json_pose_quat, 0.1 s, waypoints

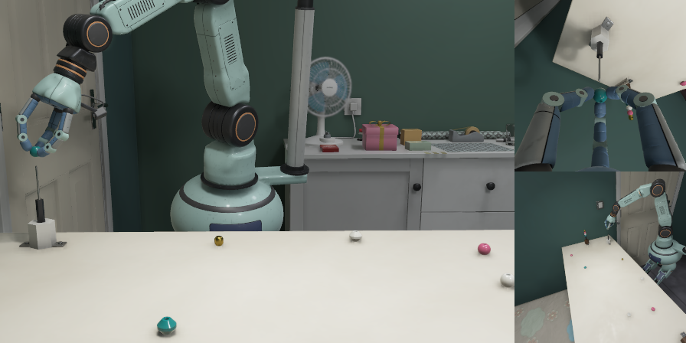R 306 -443 202, 18 -43 -88, 97 -7 23, 18, tips 0 -19 145, 16 9 146, -12 6 146. Base. Camera 1399 -231 349, -96 20 -19, 21 98 -1
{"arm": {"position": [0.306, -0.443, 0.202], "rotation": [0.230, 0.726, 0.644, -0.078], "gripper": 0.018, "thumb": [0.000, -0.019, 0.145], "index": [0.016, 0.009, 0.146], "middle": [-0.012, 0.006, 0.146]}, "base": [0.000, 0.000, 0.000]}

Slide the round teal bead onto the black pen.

{"arm": {"rotation": [0.231, 0.727, 0.642, -0.077], "gripper": 0.002, "thumb": [0.000, -0.015, 0.144], "index": [0.012, 0.005, 0.144], "middle": [-0.009, 0.005, 0.145]}}
